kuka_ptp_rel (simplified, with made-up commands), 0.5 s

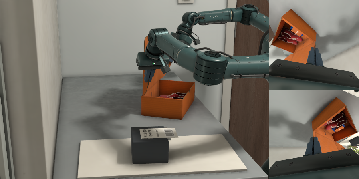R joints 111 51 -107 94 -69 57 -17, 554 -189 171, 33 43 -84, -81 58 -2, 2. L joints 96 48 -86 96 -83 66 -7, 551 151 171, 32 -42 -85, 82 58 3, 2. Torso joints 326. Base. Camera 80 1605 600, 32 -90 -30, -94 -34 -1

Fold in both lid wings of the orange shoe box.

R: PTP_REL {A1 7.64, A2 -2.08, A3 -7.58, A4 11.11, A5 -15.41, A6 -3.72, A7 37.87}
R: GRIP(0.2)
L: PTP_REL {A1 3.32, A2 -1.60, A3 -3.53, A4 10.16, A5 -14.58, A6 1.21, A7 35.42}
L: GRIP(0.0)
